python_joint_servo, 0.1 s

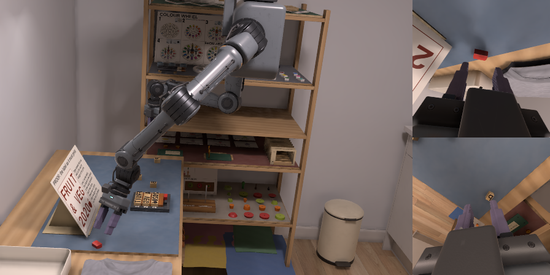R joints -2 -8 17 103 -38 -101 -35, 399 -267 201, 0 0 -100, 82 -57 0, 33. L joints 48 42 -100 67 -32 -45 -19, 480 428 76, 31 44 -84, -81 59 1, 46. Torso joints 761. Base. Camera 162 1800 920, -1 -94 -33, -100 -2 8
right.servo_j([-0.040, -0.131, 0.288, 1.791, -0.663, -1.759, -0.604])
right.gripper.move(0.033)
left.servo_j([0.836, 0.729, -1.741, 1.171, -0.559, -0.793, -0.339])
left.gripper.move(0.046)
torso.move(0.761)
base.move(0.000, 0.000, 0.000)

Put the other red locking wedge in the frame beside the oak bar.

left.servo_j([0.845, 0.731, -1.803, 1.161, -0.462, -0.791, -0.400])
